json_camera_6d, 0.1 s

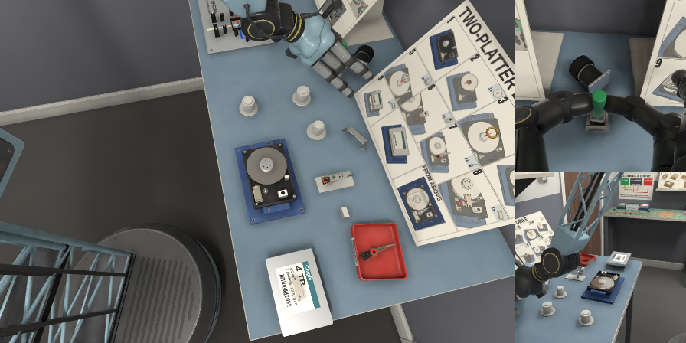R 226 -307 736, 80 6 60, 21 91 -37, 7, tips 0 -18 157, 30 95 176, 0 12 159, -30 103 173. Camera 658, -1 -37 -93
{"arm": {"position": [0.226, -0.307, 0.736], "rotation": [0.562, -0.419, -0.713, 0.211, 0.906, -0.366], "gripper": 0.007, "thumb": [0.000, -0.018, 0.157], "index": [0.030, 0.095, 0.176], "middle": [0.000, 0.012, 0.159], "ring": [-0.030, 0.103, 0.173]}}

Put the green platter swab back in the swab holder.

{"arm": {"position": [0.227, -0.306, 0.737], "rotation": [0.561, -0.422, -0.712, 0.215, 0.905, -0.366], "gripper": 0.000, "thumb": [0.000, -0.004, 0.150], "index": [0.030, 0.095, 0.176], "middle": [0.000, -0.009, 0.146], "ring": [-0.030, 0.108, 0.170]}}
